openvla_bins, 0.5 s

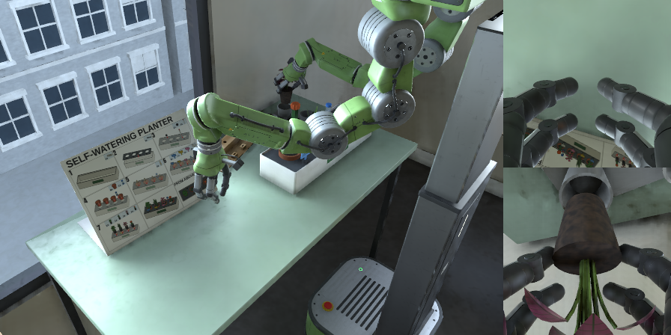R 140 -346 1764, -30 35 89, -85 32 -42, 49, tips 18 -32 146, 18 33 147, -18 22 143, -18 -29 144. L -103 70 1125, 1 79 61, -45 55 -71, 16, tips 19 16 147, 18 -16 146, -18 -16 147, -18 16 146. Base. Camera 1744, 0 -79 -61

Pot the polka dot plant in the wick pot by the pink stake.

149 98 62 129 138 135 70 128 128 128 128 128 128 128 128 128 128 128 128 128 128 128 128 128 128 32 128 128 128 128 128 128 128 128 128 128 128 128 128 128 128
